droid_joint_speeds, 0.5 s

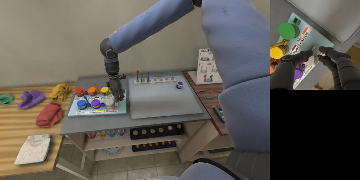R joints 111 21 -125 112 -57 10 -22, 672 -38 103, -3 3 -100, -93 -35 2, 14, tips 0 -18 176, 15 21 178, -15 16 176. Torso joints 763. Base. Head -15 46. Camera 135 -25 720, 67 -18 -72, -26 -97 0

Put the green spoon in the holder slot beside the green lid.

[0.02, 0.01, 0.01, 0.01, -0.01, 0.02, 0.00, 0.88, 0.000, -0.005, 0.001, 0.000, 0.000, 0.000, 0.000, 0.003, 0.002, 0.000, 0.000, 0.000, 0.000, 0.00, 0.00]
